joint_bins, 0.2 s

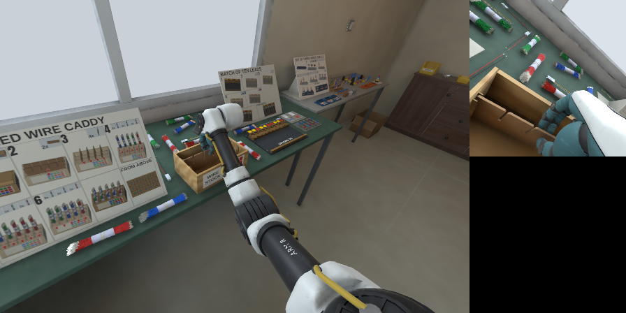R joints 56 24 71 20 -83 -6, 664 -425 859, 0 -3 -100, 100 -5 0, 11, tips 15 34 124, 24 60 125, 7 60 125, -9 40 66, -21 39 60. Torso joints 231. Base. Head -40 32. Camera 132 -62 1338, 57 -55 -61, -64 -77 9

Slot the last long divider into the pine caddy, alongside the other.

133 128 131 128 121 129 57 128 124 127 128 132 128 128 133 128 128 128 128 128 128 128 128 128 128 128 128 128
